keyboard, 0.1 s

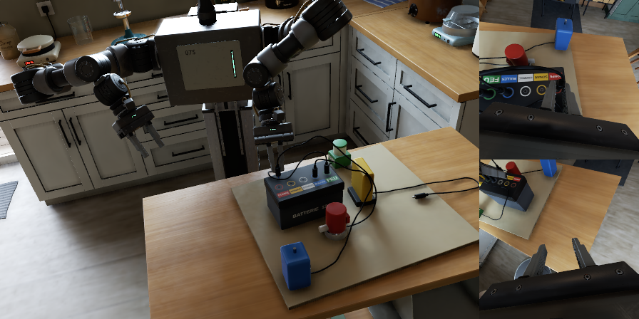R -340 696 1046, 48 78 -41, -64 0 -76, 50. L 20 751 970, 3 74 -68, -100 1 -4, 13. Base. Camera 939, -7 59 80, 99 12 0

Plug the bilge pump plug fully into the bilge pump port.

L> f4 s1 x13
